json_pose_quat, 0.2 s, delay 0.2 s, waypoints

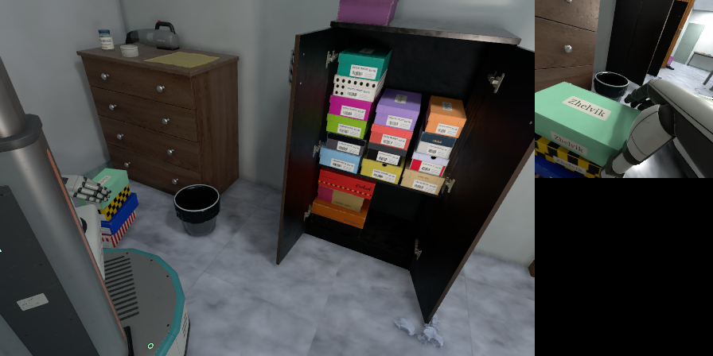R 654 -45 313, 21 -42 -88, -52 -81 26, 136, tips 21 -18 174, 30 151 176, 6 151 177, -18 151 172, -40 149 145. Base. Camera -776 -241 1227, 73 -40 -55, -46 -89 4
{"arm": {"position": [0.654, -0.045, 0.313], "rotation": [0.180, 0.939, -0.247, 0.160], "gripper": 0.136, "thumb": [0.021, -0.018, 0.174], "index": [0.030, 0.151, 0.176], "middle": [0.006, 0.151, 0.177], "ring": [-0.018, 0.151, 0.172], "little": [-0.040, 0.149, 0.145]}, "base": [0.000, 0.000, 0.000]}

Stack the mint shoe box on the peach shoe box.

{"arm": {"position": [0.654, -0.045, 0.302], "rotation": [0.178, 0.941, -0.238, 0.161], "thumb": [0.022, -0.017, 0.174], "little": [-0.040, 0.149, 0.144]}}
